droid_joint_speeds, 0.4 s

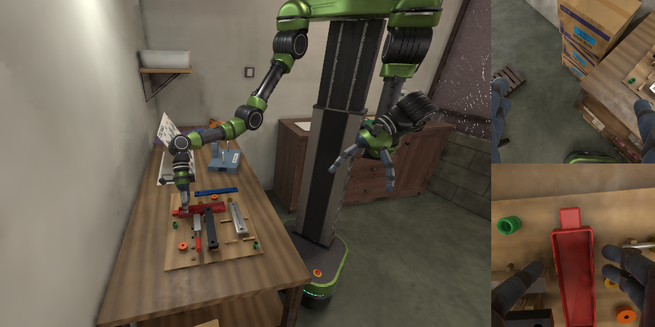R joints 15 32 55 38 -73 107, 675 -316 60, -1 0 -100, -63 -78 0, 60, tips 0 -39 145, 12 38 146, -12 38 146. L joints 18 -2 138 52 -104 85, 502 240 312, 64 0 -77, 0 -100 0, 126, tips 0 75 145, 12 -74 147, -12 -74 147. Torso joints 699. Base. Camera 1124 301 618, -72 -52 -45, -60 80 2

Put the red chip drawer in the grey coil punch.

[0.00, 0.05, -0.24, 0.05, 0.14, -0.13, 0.52, 0.000, 0.000, 0.000, 0.000, 0.000, 0.000, 0.000, 0.000, 0.000, 0.00, 0.00, 0.00, 0.00, 0.00, 0.00, 0.00, 0.000, 0.000, 0.000, 0.000, 0.000, 0.000, 0.000, 0.000, 0.000, 0.000, 0.000, 0.000, 0.000]
